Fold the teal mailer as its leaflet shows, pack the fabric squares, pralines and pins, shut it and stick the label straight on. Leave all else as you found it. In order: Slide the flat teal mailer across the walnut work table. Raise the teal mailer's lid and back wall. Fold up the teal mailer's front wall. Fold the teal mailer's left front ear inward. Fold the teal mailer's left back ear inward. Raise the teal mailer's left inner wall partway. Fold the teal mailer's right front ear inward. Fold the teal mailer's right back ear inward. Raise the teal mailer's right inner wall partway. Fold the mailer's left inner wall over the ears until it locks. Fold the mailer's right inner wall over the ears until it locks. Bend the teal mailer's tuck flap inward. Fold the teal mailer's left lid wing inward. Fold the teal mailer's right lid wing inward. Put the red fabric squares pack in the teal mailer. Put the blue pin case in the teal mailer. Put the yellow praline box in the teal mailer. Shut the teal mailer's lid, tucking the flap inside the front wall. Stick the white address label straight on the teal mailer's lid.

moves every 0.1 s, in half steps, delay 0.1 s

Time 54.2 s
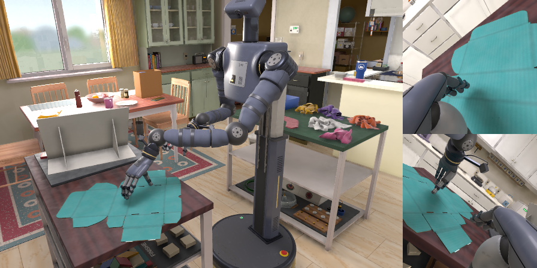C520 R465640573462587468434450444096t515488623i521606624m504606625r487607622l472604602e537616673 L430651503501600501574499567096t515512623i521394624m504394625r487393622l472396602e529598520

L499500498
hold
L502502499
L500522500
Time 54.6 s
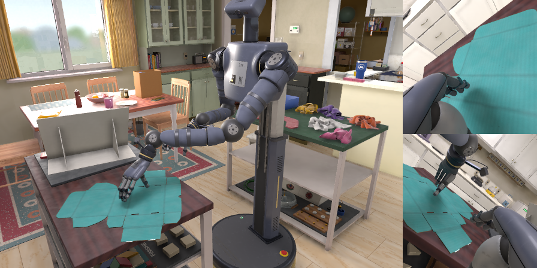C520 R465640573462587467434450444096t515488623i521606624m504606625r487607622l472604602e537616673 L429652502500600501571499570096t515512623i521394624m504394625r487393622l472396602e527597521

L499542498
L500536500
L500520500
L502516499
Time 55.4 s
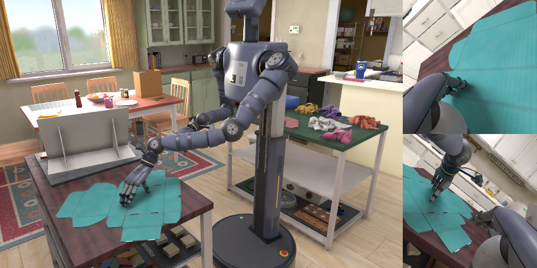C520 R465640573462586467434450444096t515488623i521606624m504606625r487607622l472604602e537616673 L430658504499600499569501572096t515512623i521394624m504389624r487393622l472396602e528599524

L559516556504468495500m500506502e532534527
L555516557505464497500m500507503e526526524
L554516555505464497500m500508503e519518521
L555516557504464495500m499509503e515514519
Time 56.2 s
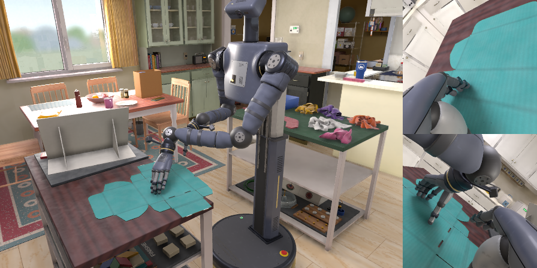C520 R465640573462587467434450444096t515488623i521606624m504606625r487607622l472604602e537616673 L452658528498600498528502596096t515513623i521394624m504391625r487393622l472396602e538609532

L518514512t501499500m499511502
L507502503
L503486501t501498501
L503474501t499499501m500507502
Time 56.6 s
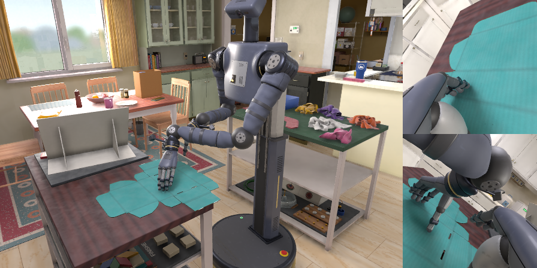C520 R465640573462586467434450444096t515488623i521606624m504606625r487607622l472604602e537616673 L456658532499600499522502597096t516513623i521394624m503396625r487393622l472396602e539610532

L502466499t499500500m501498500
L502478499m501493499
L500492500m501492498
hold
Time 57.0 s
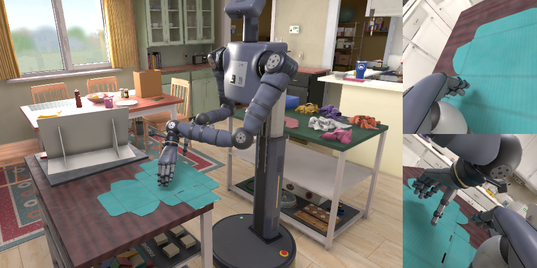C520 R465640573462587467434450444096t515488623i521606624m504606625r487607622l472604602e537616673 L456653532500600501522499597096t515512623i521394624m504399626r487393622l472396602e539609532

hold
B501500499
B504500493
B508500485
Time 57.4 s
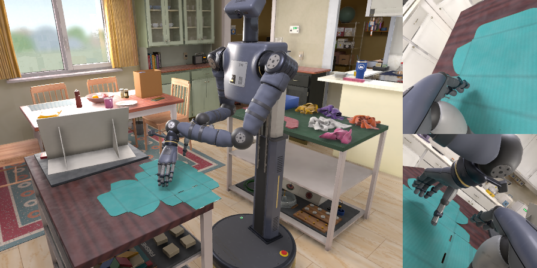C520 R465640573462587467434450444096t515488623i521606624m504606625r487607622l472604602e537616673 L456653532500600501522499597096t515513623i521394624m504394625r487393622l472396602e539609531

B509500484
hold
hold
hold
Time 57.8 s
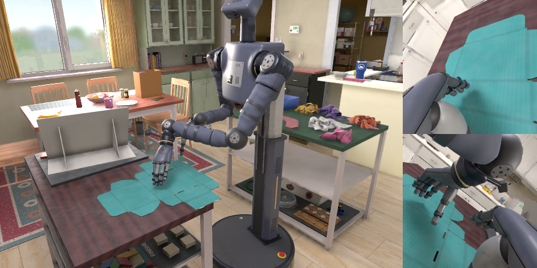C520 R461640575461587469432450446096t515488623i521606624m504606625r487607622l472604602e537616673 L450653535500600501526499597096t515513623i521394624m504394625r487393622l472396602e534609531

hold
hold
hold
Rt501501500i500501500
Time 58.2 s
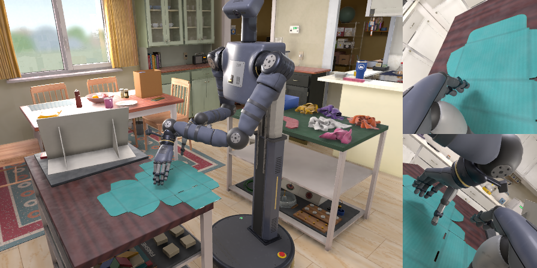C520 R462640575461586469433450446096t515488623i521606624m504606625r487607622l472604602e537616673 L451652535500600501526499597096t515513623i521394624m504394625r487393622l472396602e534609531

Rt524515503i501509496m500505499r500501500
Rt552545494i503520490m500517497r499510496l499503498
Rt559574475i505535476m500530490r497521491l496505496
Rt531590456i505532474m500538481r496525486l491512490
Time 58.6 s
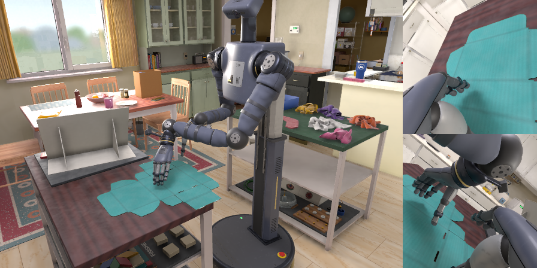C520 R462640575461587469432450446096t539502625i522612622m504612625r487609621l472605602e537616673 L451652535500600501526499597096t515513623i521394624m504394625r487393622l472396602e534609531

Rt495575457i503519483m500529481r496526482l489518483
Rt480545473m501515488
Rt483519489i500503496m501506493r499511490l496509490
Rt491507497i500501498l498503496
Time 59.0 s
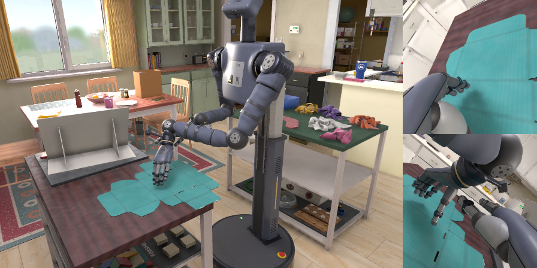C520 R461640575461587469432450446036t566596579i526642599m504651605r483640603l462619590e537616673 L451653535500600501526499597096t515513623i521394624m504394625r487393622l472396602e534609531

Rt493504499m500502498r500503497l499502497
Ri500501499 Li499500500m499510500r500504501
Rt498502499i500501499 Li497500500m500534493r500524499l501512505
Li495500499m501555471r501558481l504543504
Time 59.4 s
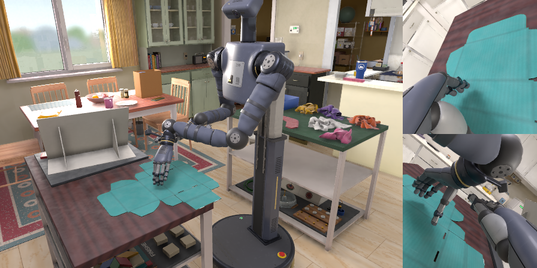C520 R462640575461587469432450446029t556603575i526641601m505654602r483645597l461620588e537616673 L451653535500600501526499597096t515513623i521394624m504396625r488394622l472396602e534609531

Rt501500499i500501498 Lm502550457r502560455l507563481
Rt498501500 Lm503528461r503540449l506551455
Rt500500499 Li499499500l503523457
Rt499500500i501503496 Lm500502492l500502476
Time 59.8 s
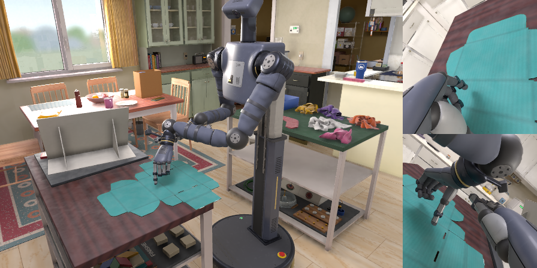C520 R462640575461587469432450446029t556604574i526641601m505653602r483645597l461621588e537616673 L451653535500600501526499597072t515512623i516395623m506455585r489459582l478459587e534609531

Lm500501495l500500494
R503502501t501500500 L499500498t500494501i499507502m500500496r500499496l500500496
R523518499503488498500 L494500473503512498500t500485502i499512502
R548538497508474494500 L485500442506528494500t500484499
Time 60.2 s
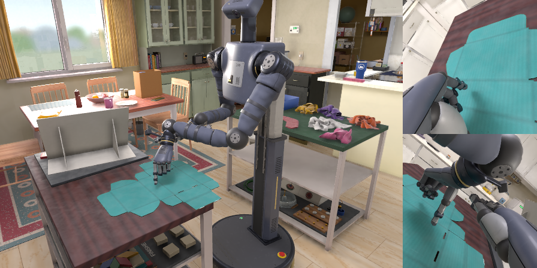C520 R462640575461587469432450446028t555604574i527641600m505653602r483645597l461621588e537616673 L451653535500600501526499597070t515511623i516395624m506457575r490460569l478462562e534609531

R563548497512466492500 L480500424506534494500t500487495i500512496
R564550495513464491500 L479502422508534494500t500489488i500511491
R565550497512466492500 L479502422508536494500t501489484i501512485
R565550497512466492500 L479500422508536494500t501490494i501508496m500500499
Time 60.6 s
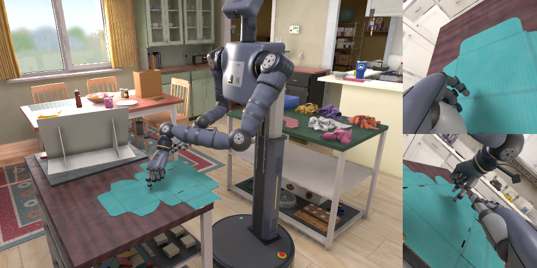C520 R475650575472591468445458428028t556604574i527641600m505653602r483645597l461621588e529613683 L447653520505600505547493588043t515492619i515413622m506456574r490460566l478461560e535606520

R565552497512464492500 L480500424507534496500t500501500i500500498m500501500
R564550495511464491500 L482502426507534496500t499500499i500502497
R563550494511466491500 L481504428506534494500t500493496i501509496m500500498r500500498l501500498
R562548495512468492500 L481504428506532494500t501482493i502518494m500500497r500500497l501500497
